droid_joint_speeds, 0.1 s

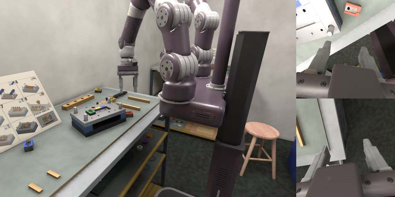R joints 42 -5 37 113 29 25 -67, 337 -377 196, 29 1 -96, 0 -100 -1, 70. L joints -27 15 21 111 -7 44 -17, 336 70 174, -13 15 -98, -75 -66 -1, 58. Torso joints 777. Base. Camera -111 785 462, 40 -84 -36, -90 -44 3

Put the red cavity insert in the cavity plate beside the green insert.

[0.00, 0.00, 0.00, 0.00, 0.00, 0.00, -0.01, 0.26, -0.22, 0.69, 0.18, -0.47, -0.12, -0.39, 0.17, 0.38, 0.000, 0.000, 0.000, 0.00]
